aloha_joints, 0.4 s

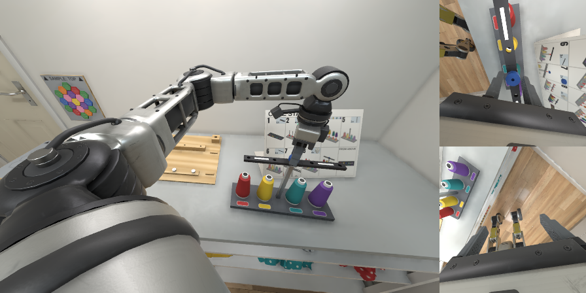R joints 125 42 -98 108 -60 97 -114, 374 -152 364, 0 0 -100, 0 -100 0, 110. L joints 94 38 -87 91 93 -96 165, 481 168 228, -1 0 -100, 94 35 0, 39. Torso joints 418. Base. Head 49 38. Camera 96 66 524, 51 60 -62, 76 -65 0
[1.632, 0.655, -1.510, 1.595, 1.625, -1.672, 2.875, 0.35, 2.189, 0.727, -1.705, 1.880, -1.047, 1.699, -1.986, 1.00, 0.418, 0.000, 0.000, 0.000, 0.863, 0.663]

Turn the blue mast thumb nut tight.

[1.632, 0.655, -1.510, 1.595, 1.625, -1.672, 2.877, 0.00, 2.189, 0.728, -1.705, 1.880, -1.047, 1.699, -1.986, 1.00, 0.418, 0.000, 0.000, 0.000, 0.863, 0.663]
